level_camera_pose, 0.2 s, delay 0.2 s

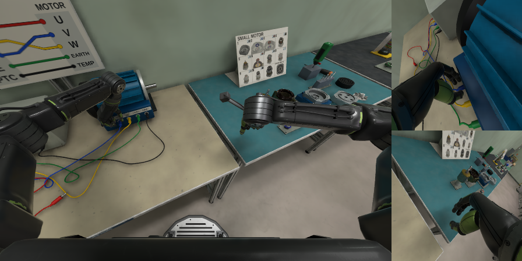R 195 441 355, -6 100 4, 62 0 78, 21, tips 15 28 124, 24 64 125, 6 65 125, -10 40 66, -21 39 60. L -377 510 457, 12 98 17, 88 -18 44, 21, tips 14 -29 124, 24 -65 125, 6 -65 125, -10 -41 63, -22 -40 58. Base. Head 0 52. Camera 584, 0 79 62, 100 0 0
R549610339494600504562500578021t500500500i500500500m500500500r500500500l500500500 L406627364512598517588482544021t500500500i500500500m500500500r500500500l500500500 B500500500 E500500

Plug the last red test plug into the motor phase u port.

Rl500501500 L400622348511599513596486526021m500501500r500500503l500501502
